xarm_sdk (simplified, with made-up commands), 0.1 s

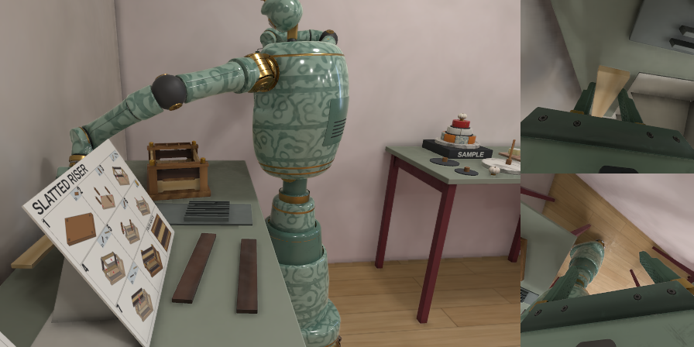R 361 -343 372, 0 -1 -100, -1 -100 1, 110. L 284 749 69, -30 43 -85, -82 -57 0, 41. Base. Camera -614 1232 485, 51 -80 -31, -84 -55 4
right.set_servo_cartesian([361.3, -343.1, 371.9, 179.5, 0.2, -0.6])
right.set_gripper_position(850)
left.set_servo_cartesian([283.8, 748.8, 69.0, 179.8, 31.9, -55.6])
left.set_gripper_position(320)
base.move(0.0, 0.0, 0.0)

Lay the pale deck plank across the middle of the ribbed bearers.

right.set_servo_cartesian([361.4, -343.2, 371.8, 179.5, 0.2, -0.6])
left.set_servo_cartesian([292.8, 735.5, 77.5, 180.4, 31.9, -54.8])
left.set_gripper_position(243)
base.move(0.0, -0.1, 0.0)
